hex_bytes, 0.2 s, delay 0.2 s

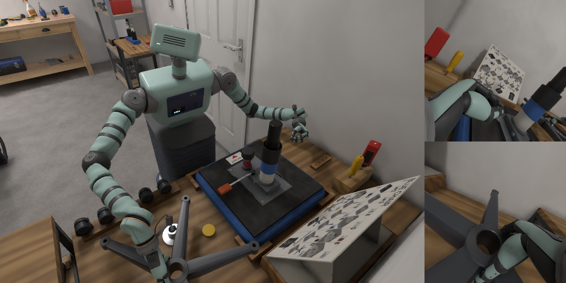R -148 739 266, 28 96 7, 24 0 -97, 74, tips 11 -5 105, 14 79 105, 5 85 105. L 349 652 796, -78 9 -62, -63 0 78, 0, tips 12 -34 104, 18 -42 105, 4 -41 105. Base. Camera 839, -2 64 77, 100 3 0

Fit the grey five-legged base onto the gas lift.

8A67406C3800800800439800800800800800800800800800800800800800800800FFF800800800800800800800800800800800800
